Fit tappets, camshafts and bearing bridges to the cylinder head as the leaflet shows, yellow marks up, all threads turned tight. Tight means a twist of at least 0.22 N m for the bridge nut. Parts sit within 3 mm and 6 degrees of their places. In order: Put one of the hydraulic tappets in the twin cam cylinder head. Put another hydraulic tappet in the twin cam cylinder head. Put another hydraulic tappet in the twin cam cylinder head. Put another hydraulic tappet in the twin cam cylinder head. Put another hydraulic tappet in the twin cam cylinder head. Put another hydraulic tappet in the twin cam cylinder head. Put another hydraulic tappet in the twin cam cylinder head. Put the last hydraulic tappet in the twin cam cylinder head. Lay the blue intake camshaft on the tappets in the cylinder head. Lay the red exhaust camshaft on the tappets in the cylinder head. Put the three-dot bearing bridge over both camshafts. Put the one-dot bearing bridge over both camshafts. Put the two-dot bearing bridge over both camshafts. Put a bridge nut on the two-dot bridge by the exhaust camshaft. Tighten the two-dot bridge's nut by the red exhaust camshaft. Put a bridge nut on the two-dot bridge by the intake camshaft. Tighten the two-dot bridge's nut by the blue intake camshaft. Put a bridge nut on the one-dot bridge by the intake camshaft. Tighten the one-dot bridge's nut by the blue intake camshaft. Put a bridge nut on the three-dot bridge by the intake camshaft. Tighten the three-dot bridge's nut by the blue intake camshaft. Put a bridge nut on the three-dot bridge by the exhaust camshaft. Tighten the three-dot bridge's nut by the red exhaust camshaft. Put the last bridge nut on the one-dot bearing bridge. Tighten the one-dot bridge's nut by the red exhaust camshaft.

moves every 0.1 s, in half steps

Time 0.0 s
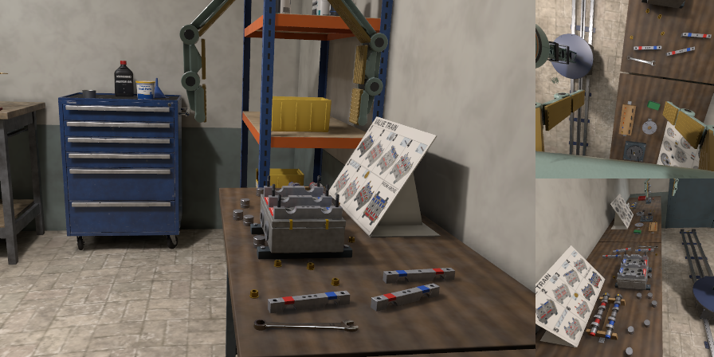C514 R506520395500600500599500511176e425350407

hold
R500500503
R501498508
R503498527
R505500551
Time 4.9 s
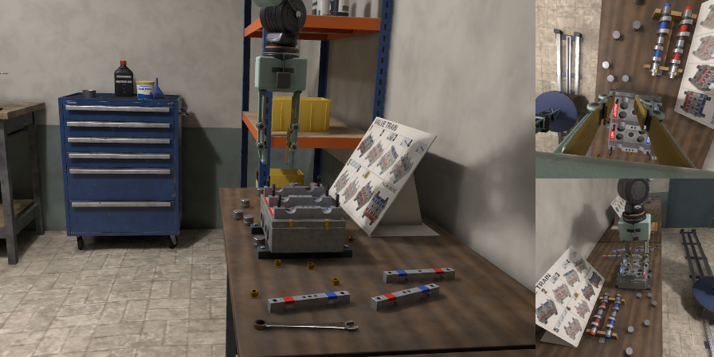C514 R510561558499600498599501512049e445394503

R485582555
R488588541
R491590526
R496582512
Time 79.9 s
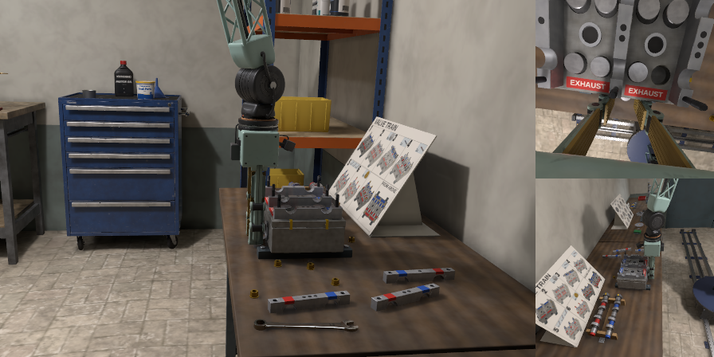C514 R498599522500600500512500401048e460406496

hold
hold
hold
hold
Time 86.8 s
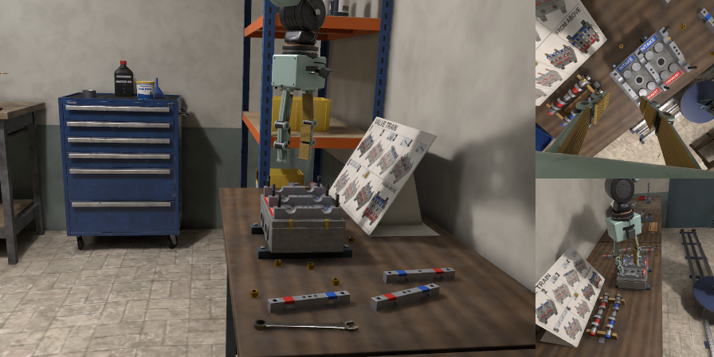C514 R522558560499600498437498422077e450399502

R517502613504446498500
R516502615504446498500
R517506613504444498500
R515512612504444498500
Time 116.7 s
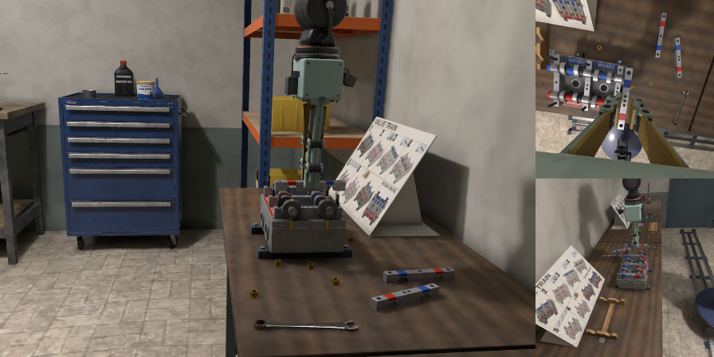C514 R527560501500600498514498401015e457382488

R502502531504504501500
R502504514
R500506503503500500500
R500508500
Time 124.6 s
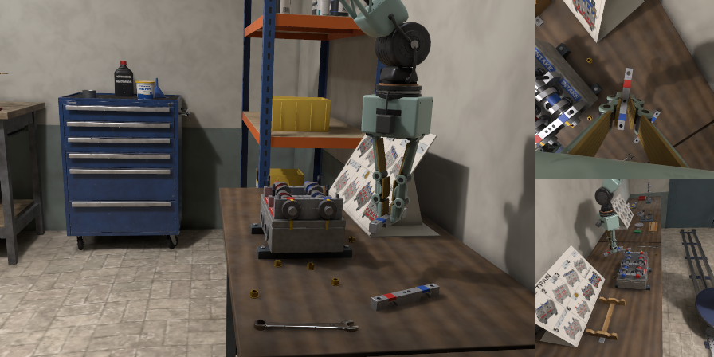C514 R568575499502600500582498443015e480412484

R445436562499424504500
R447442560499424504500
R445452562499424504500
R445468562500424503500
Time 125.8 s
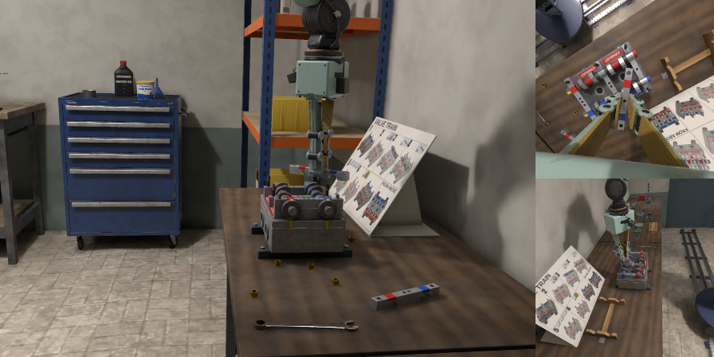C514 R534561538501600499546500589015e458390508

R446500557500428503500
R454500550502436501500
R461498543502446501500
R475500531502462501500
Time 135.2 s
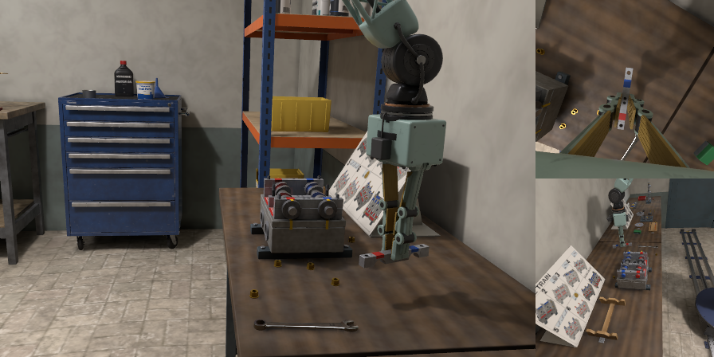C514 R564582467502600500541499409015e482414463

R457422570500508503500
R456426572499510504500
R454428573501510506500
R453438575502510504500
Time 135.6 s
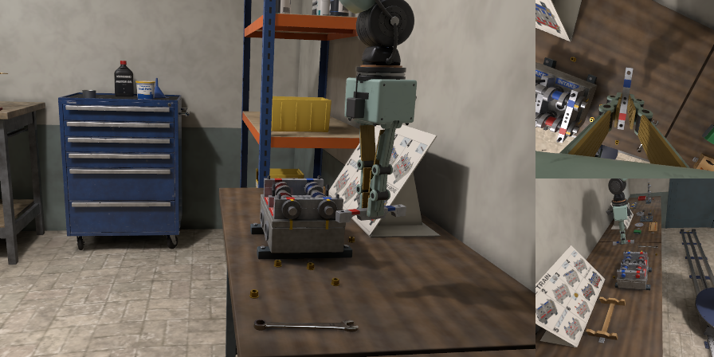C514 R555566482502600500534499406015e473399473

R451450578502510504500
R446468585500512503500
R443484589500512503500
R441494595500512503500
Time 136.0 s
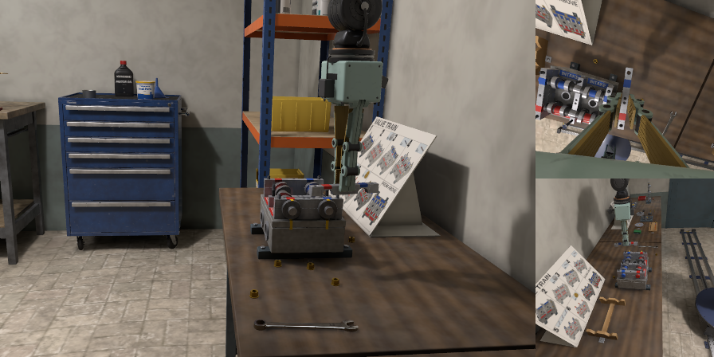C514 R543561500502600499526499403015e464390483

R441500595502512504500
R439500594502512504500
R440498593503512502500
R447498583503512502500
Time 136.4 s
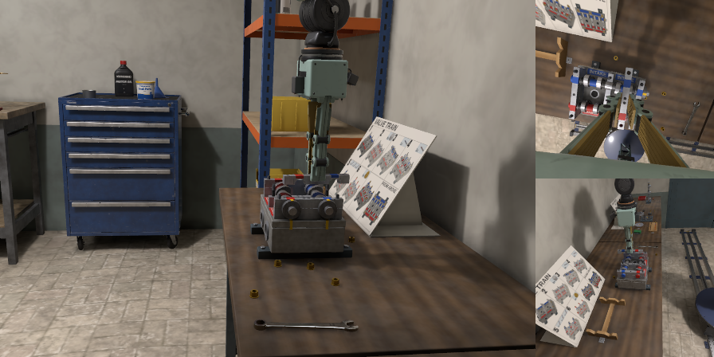C514 R530560520501600499517499401015e458386496

R458500568503510502500
R470502548503506502500
R481500530502504501500
R491504513
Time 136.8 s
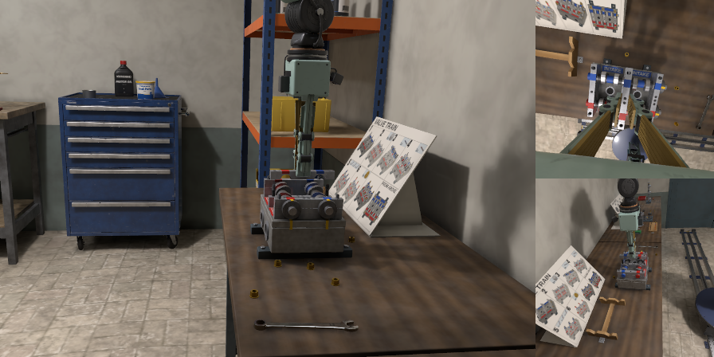C514 R525561529501600499512499401015e454385503

R496506505
R500508500
R500506500502500501500
hold
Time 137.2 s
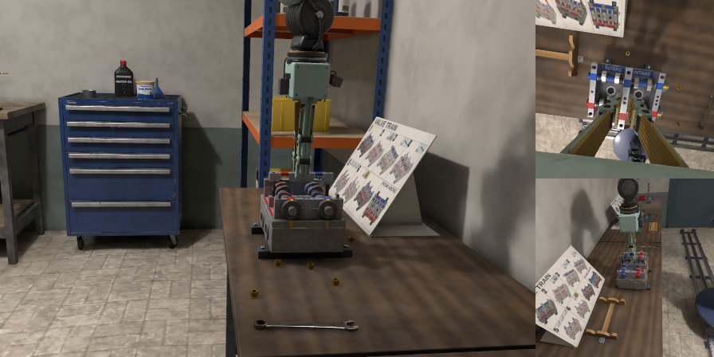C514 R524562529500600500512500401015e455385503

R500502500
hold
hold
hold
R502506501
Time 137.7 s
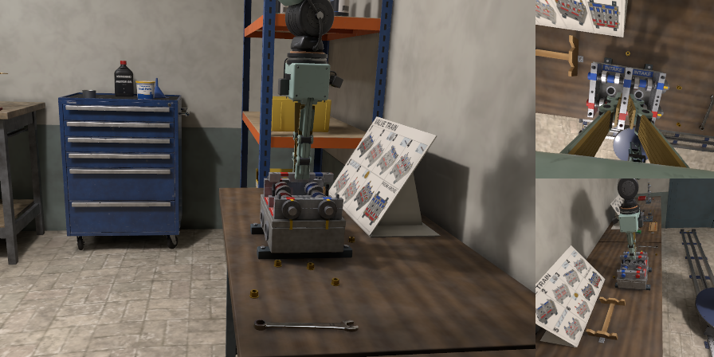C514 R524562529500600500512500401015e455386503

R503514500
R501524498
R498530499
R500530500
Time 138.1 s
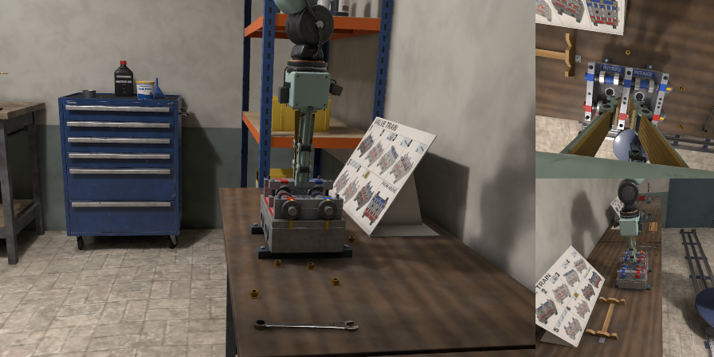C514 R524568529500600500512500401015e458388504

R500526500
R500518500
R500514500
hold
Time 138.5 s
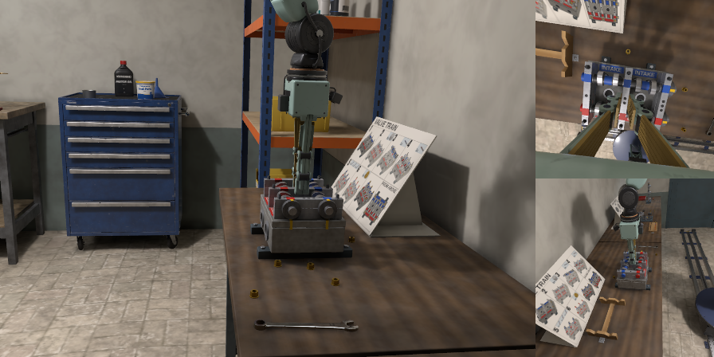C514 R525571529500600500512500401015e460391505

hold
R500502500500500500510
hold
hold
hold
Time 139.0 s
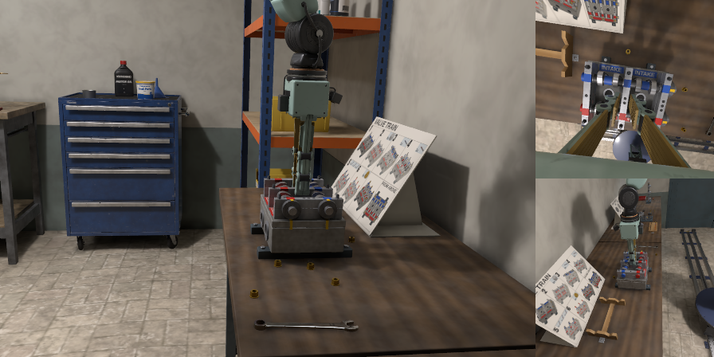C514 R525572529500600500512500401026e460391505

hold
hold
R500490500
R500478500
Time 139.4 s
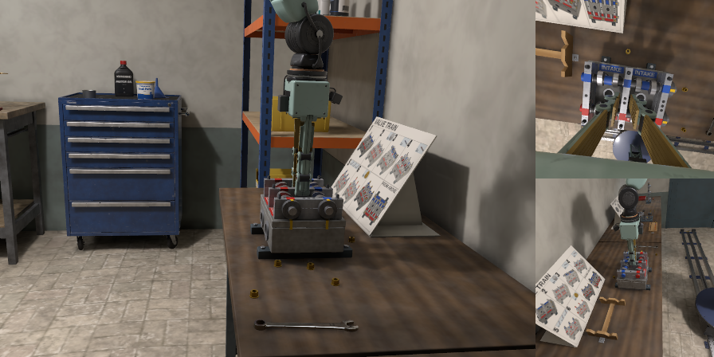C514 R525571529500600500512500401026e459391505

R497456493500496500500
R496442485500488500500
R487446466500474500500
R482462447500458500509
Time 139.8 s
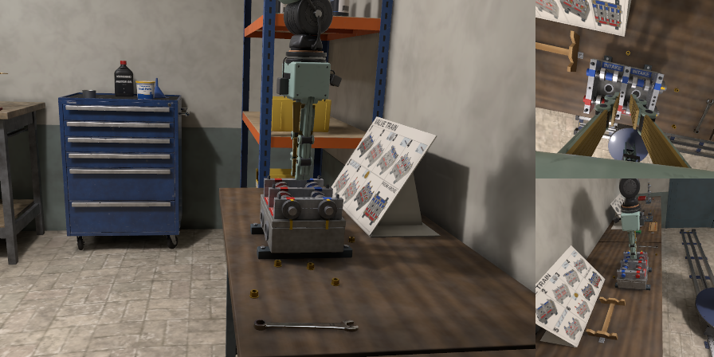C514 R523561526501600500522500402026e454383501

R474482427499444502500
R471494414499434502500
R470502409499430502500
R467508409497430500500
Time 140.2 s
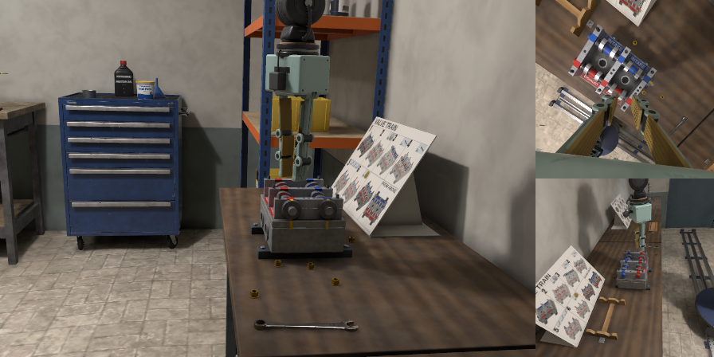C514 R517559509501600501563500423035e451377490

R467520409497430500500
R467534409497430500500
R468548411496430502500
R467554412496430502500
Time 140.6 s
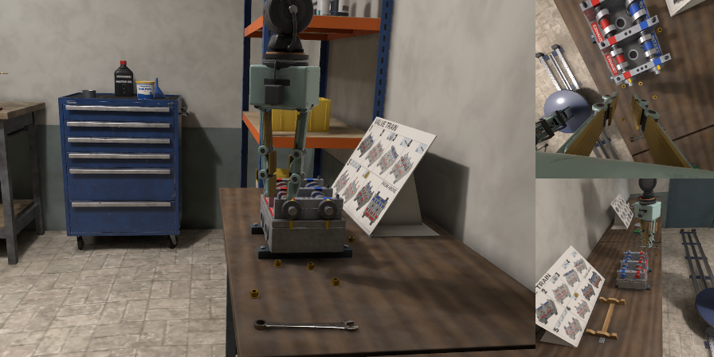C514 R510565490501600501593500464035e454377479

R469558413497432500500
R470560412497432500500
R469558416497434500500
R471558420497436500500
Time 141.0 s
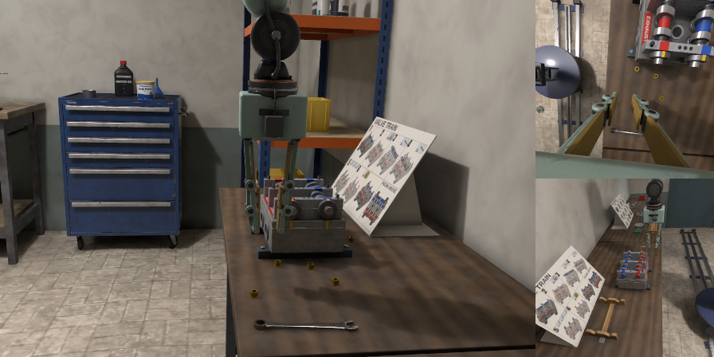C514 R504577471500600501599499514035e461383468

R475560432497446500500
R482558447497458500500
R486552465497474500500
R492544480498486499500
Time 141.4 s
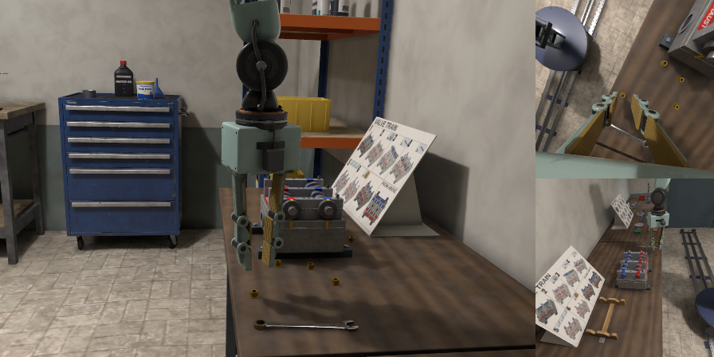C514 R500590459500600501590500544035e468392459

R497532493498494499500
R500520500
R500512500497500500500
R500506500
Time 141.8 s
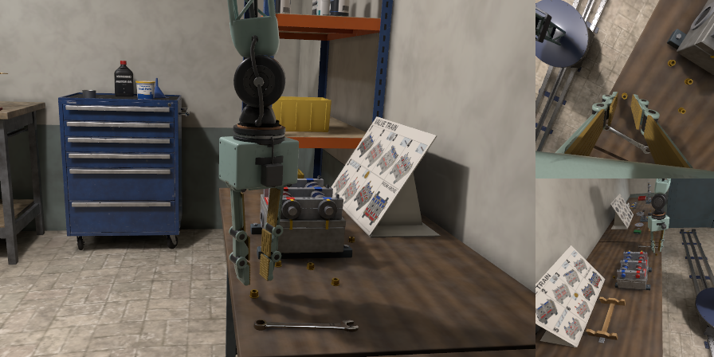C514 R499595459500600500588500547035e471396459

hold
hold
hold
R500510500500504500500
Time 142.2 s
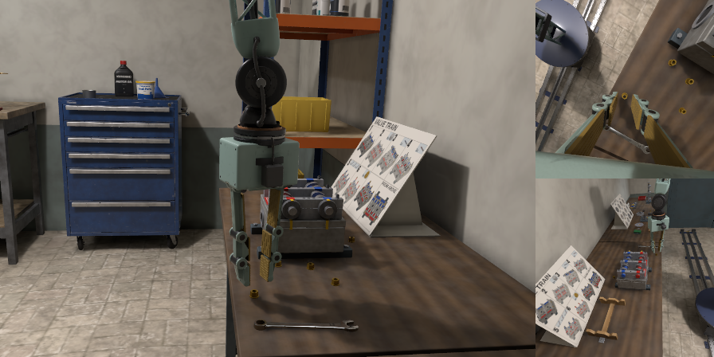C514 R499595459500600500588500547035e471396459

R499520502500506500500
R499528502500508500500
R499530502500508500500
R498526499500508500500
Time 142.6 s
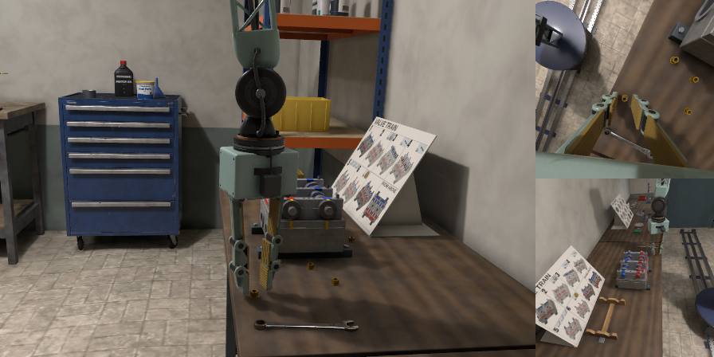C514 R499600459500600500591500542035e474400459

R500520500501508498500
hold
hold
R500500500
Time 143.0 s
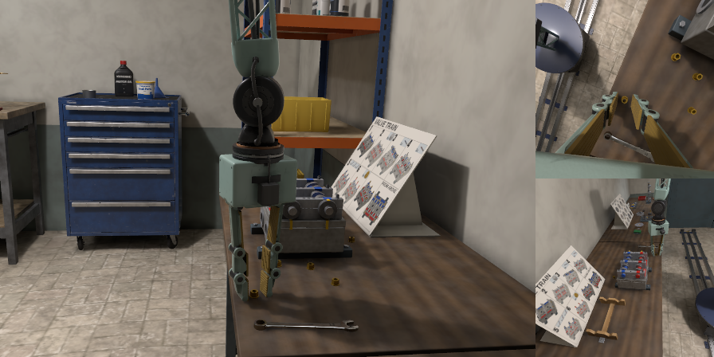C514 R499603459500600500592500538035e476402459

R498500499500500500466
hold
hold
hold
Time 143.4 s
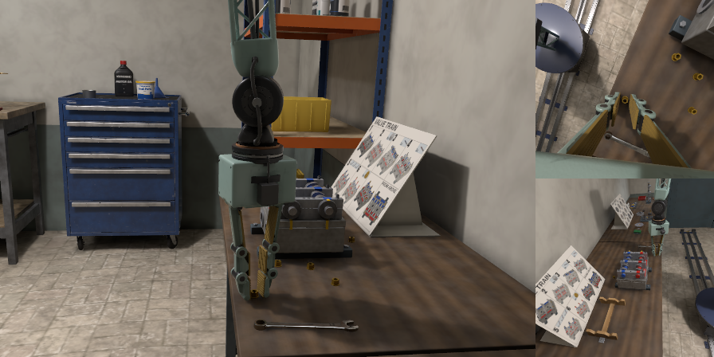C514 R499603459500600500592499538018e476402459

hold
hold
hold
hold
R502492501
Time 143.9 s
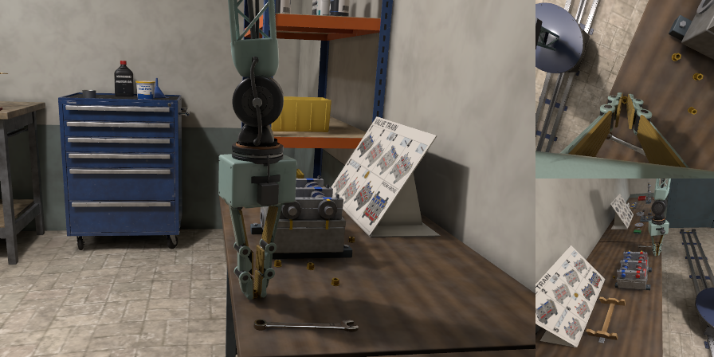C514 R499603459500600500592500538012e476402459

R502480504500498500500
R501456513500492500500
R503436527500486500500
R506422544499476502500
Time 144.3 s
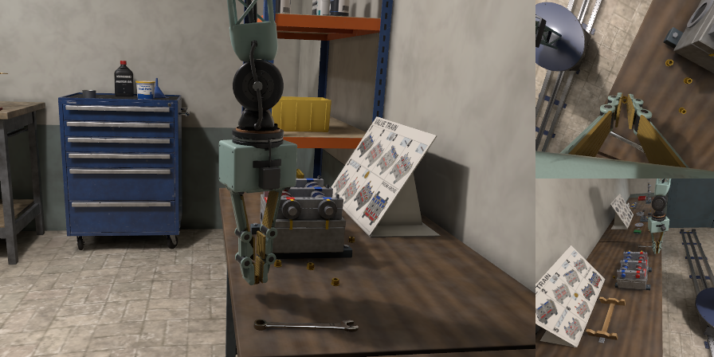C514 R499594462501600500590499543012e471395461

R508422557499468502500
R510424569499460502500
R511426577500456503500
R512428583500454503500
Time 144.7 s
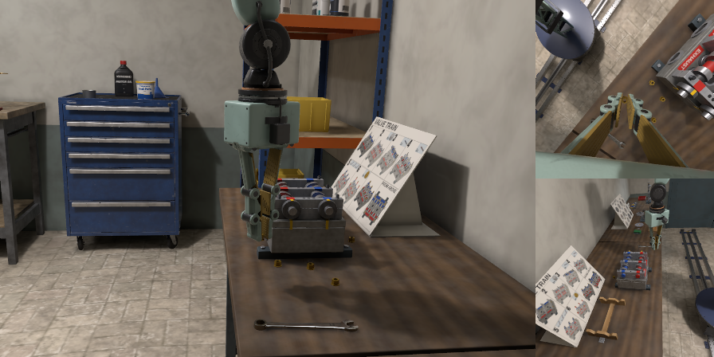C514 R501578475501600499575500566012e460383472

R512432583502454501500
R511438584503452500500
R511448587503450502500
R512466595503446502500
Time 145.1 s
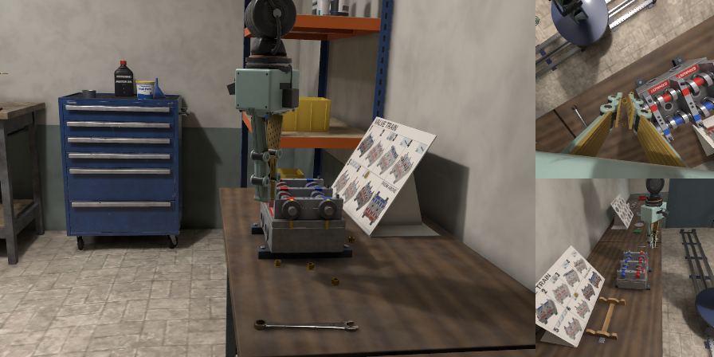C514 R504564493501600499547501588012e451375483

R515482602502444501500
R515494605503442500500
R515500602503442500500
R512502590504448501500
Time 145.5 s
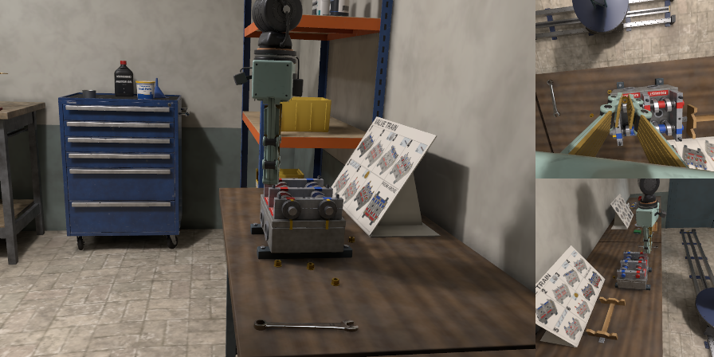C514 R507562515500600498506502600012e449376497

R510502574504458501500
R507500552504470501500
R505502534504482498500
R502506514503492500500
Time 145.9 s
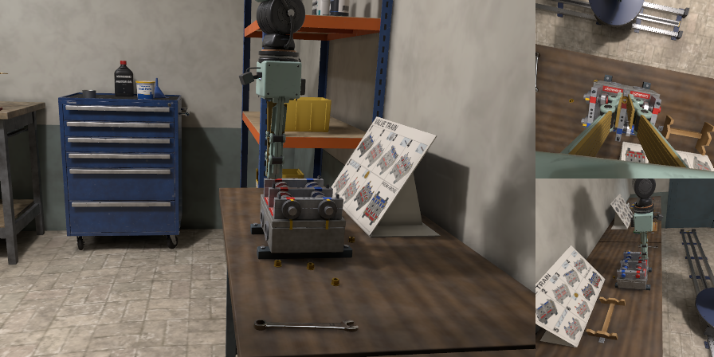C514 R508562527500600499482501598012e448379504

R500508503
R501508498
R500506500
R500504500
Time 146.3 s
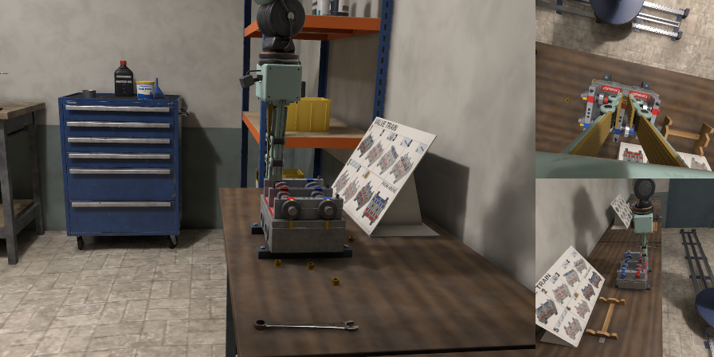C514 R508563527500600500481500598012e449380504

hold
hold
hold
R500504500
R500508500
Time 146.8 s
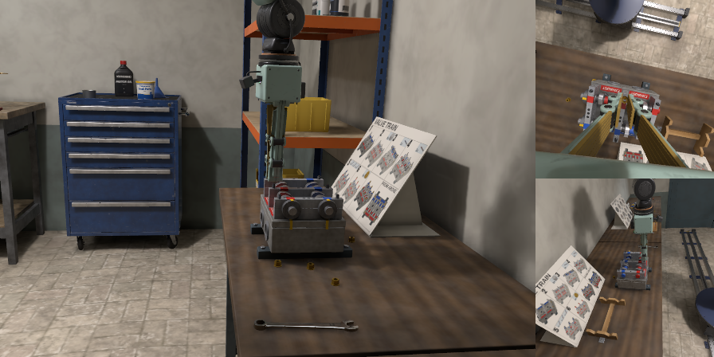C514 R508564527500600500481500598012e450380504

R502512501
R500512500
R500510500
R501508498501506498500
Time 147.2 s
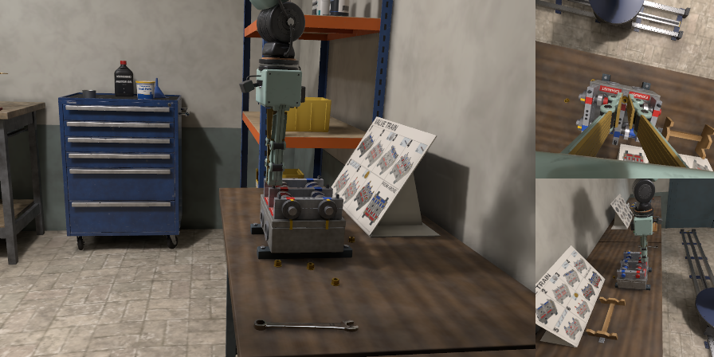C514 R508566527500600500481500598012e451381504

R501504498501534498500
R501502498500564500500
R501502498500578500500
R501502498500582500500
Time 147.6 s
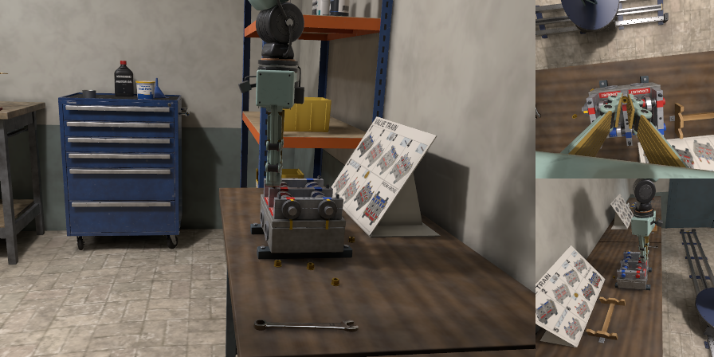C514 R508567527500600500520500598012e451381504

R501502498500582500500
R501502498499582502500
R501502498500582500500
R501502498500584500500
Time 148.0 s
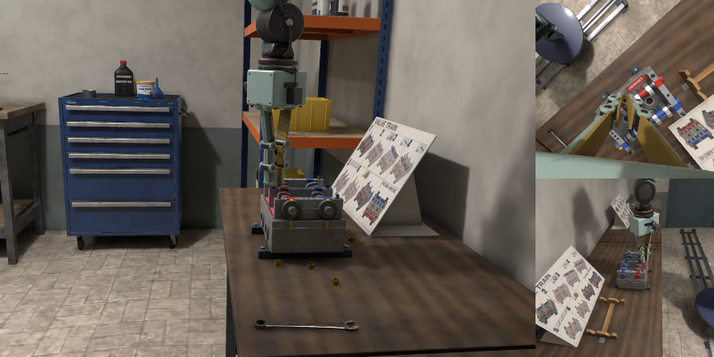C514 R508567527500600500572500570012e451381504

R501502498500584500500
R501502498500582500500
R501502498500582500500
R501502498500582500500
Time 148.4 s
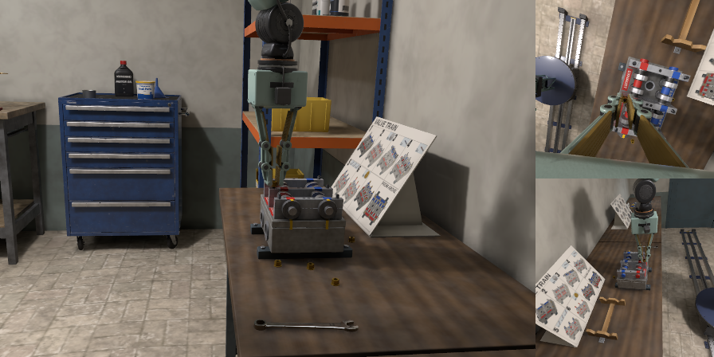C514 R508567527501600500599499516012e451381504

R501502498500582500500
R501502498500582500500
R501502498500582500500
R501502498500584500500
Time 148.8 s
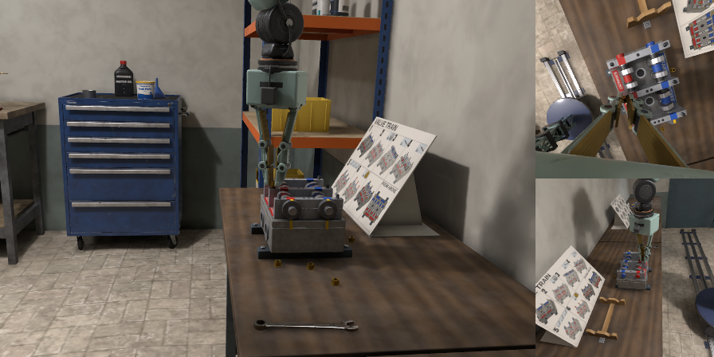C514 R508567527501600500591500458012e451381505

R501502498500584500500
R501502498500582500500
R501502498500582500500
R501502498500582500500
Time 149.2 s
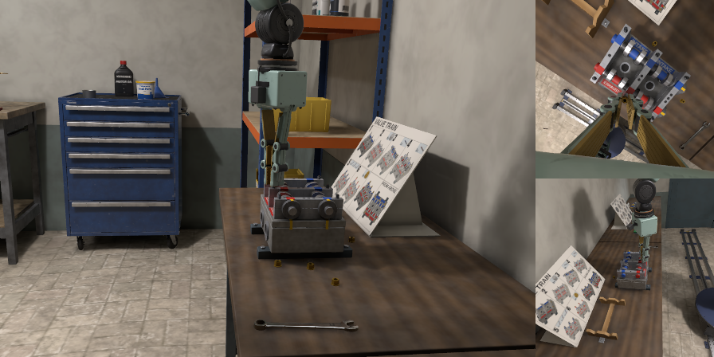C514 R508567527501600500550499413012e451382505

R501502498500582500500
R501502498500582500500
R501502498502582501500
R501502498501582498500
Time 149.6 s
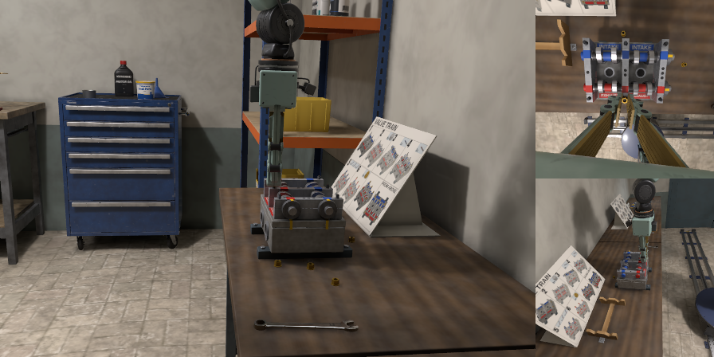C514 R508567527500600500492500400012e451382504

R501502498500582500500
R501502498500582500500
R501502498500582500500
R500502500500582500500
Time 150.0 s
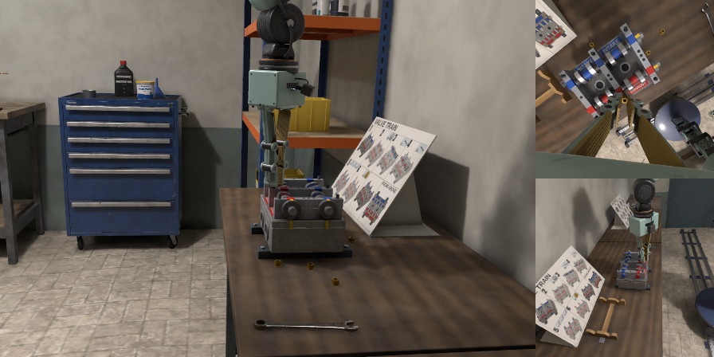C514 R508567527500600500437500423012e451382505

R501502498500582500500
R501502498501582498500
R501502498501580498500
R501502498500580500500
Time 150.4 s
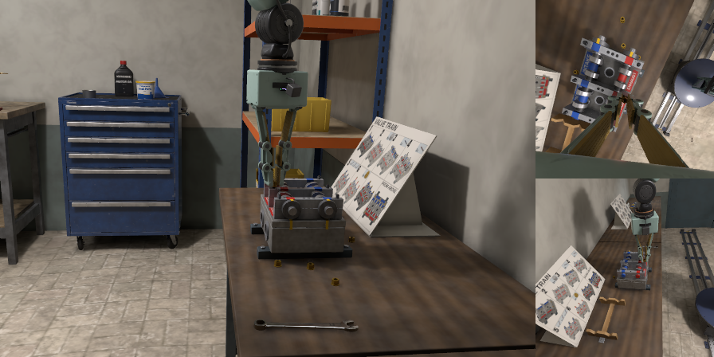C514 R508567527501600500404501472012e451381505

R501502498500582500500
R500502500500582500500
R501500498500582500500
R501500498500582500500
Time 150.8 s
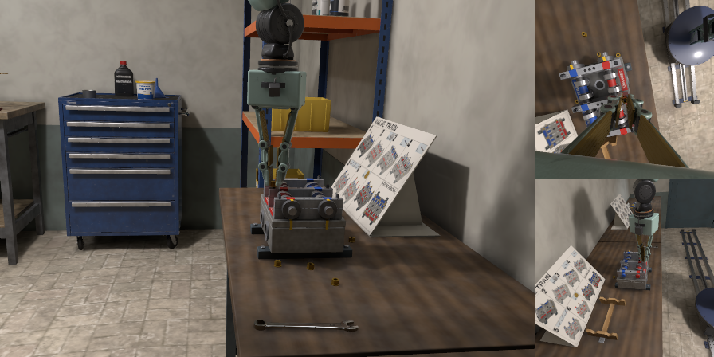C514 R508567527500600500405500532012e451382505

R501500498500582500500
R501500498500582500500
R501500498500576500500
R501500498498548499500
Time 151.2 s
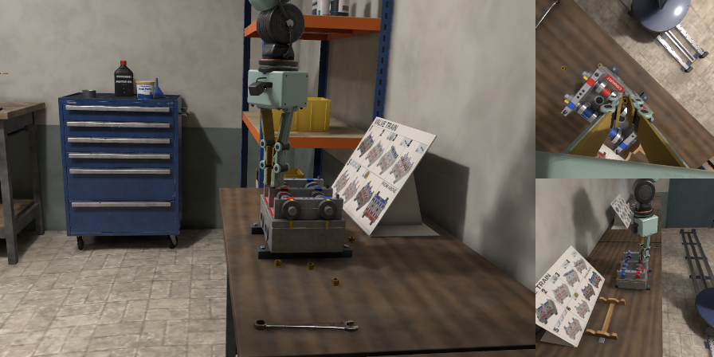C514 R508567527500600500439500579012e451382504

hold
R501500498500502500500
hold
hold
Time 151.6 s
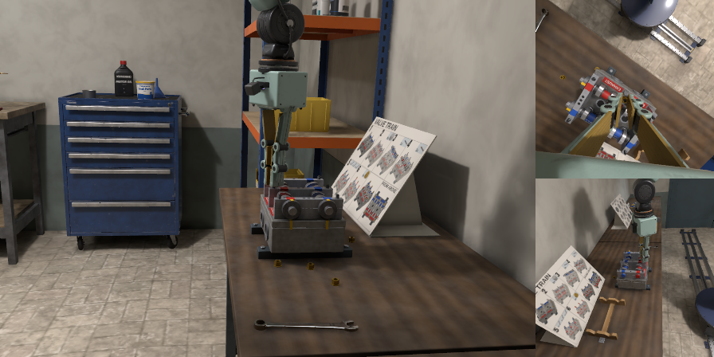C514 R508567527500600500446500584012e451382504

R501500498498498499510
R501500498500500500508
R501500498500500500500
hold
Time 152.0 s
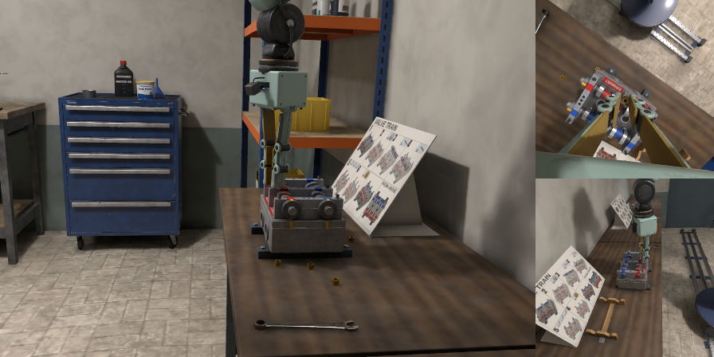C514 R509567527500600500446500584021e451382504

R499500502500496500500
R499500502500484500500
R500500500500468500500
R500500500500446500500
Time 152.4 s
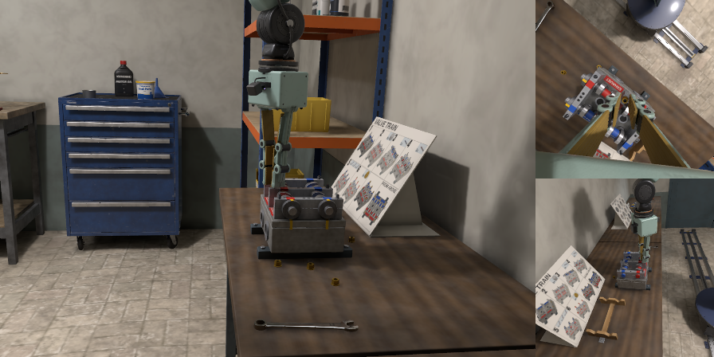C514 R508567527500600500436500577020e451382504

R500500500500428500500
R500500500500418500500
R500500500500418500500
R500500500500418500500
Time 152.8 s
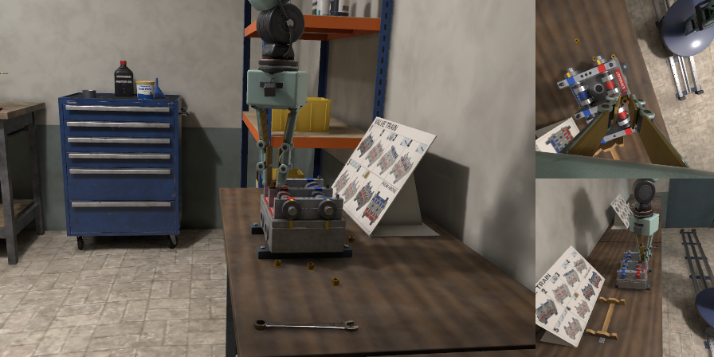C514 R508567527500600500405500530020e451382504

R500500500500420500500
R500500500500420500500
R500500500500418500500
R500500500500418500500
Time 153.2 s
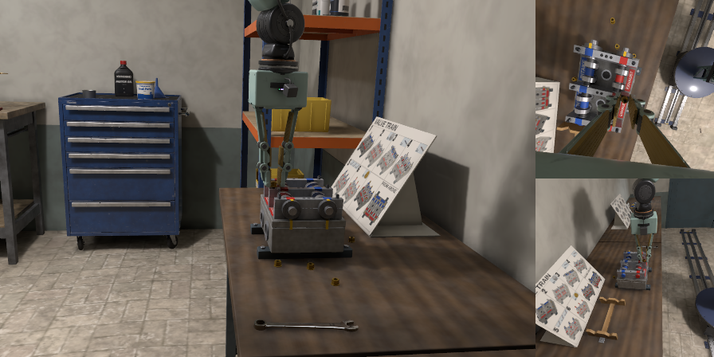C514 R508567527500600500404500471020e451382504

R500500500500420500500
R500500500500420500500
R500500500500418500500
R500500500500418500500
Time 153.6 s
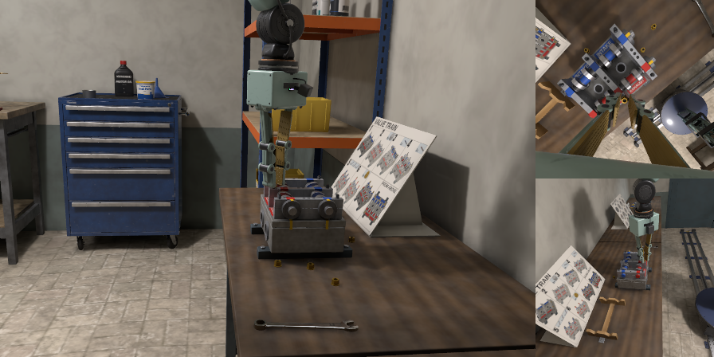C514 R508567527500600500432500427020e451382504

R500500500500420500500
R500500500500420500500
R500500500500418500500
R500500500500418500500
